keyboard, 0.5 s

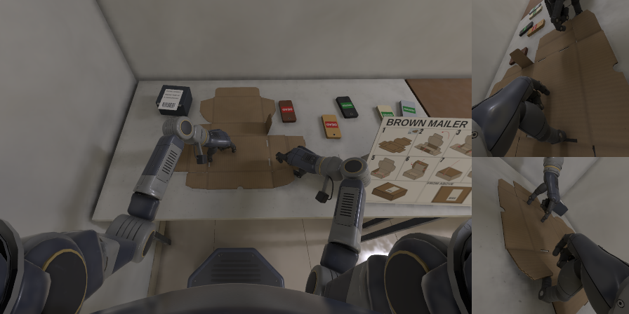R 182 659 349, -22 94 26, -77 -33 54, 28, tips 16 17 106, 16 77 108, 6 43 75, -10 40 66, -21 39 60. L -52 667 407, 2 100 2, -91 2 -42, 55, tips 15 1 125, 15 -95 125, 6 -44 74, -10 -41 66, -21 -39 60. Base. Head 0 59. Camera 682, 0 86 51, 100 0 0

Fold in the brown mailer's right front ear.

R> a37 r45 s1 k1 q1 j11 L> x1
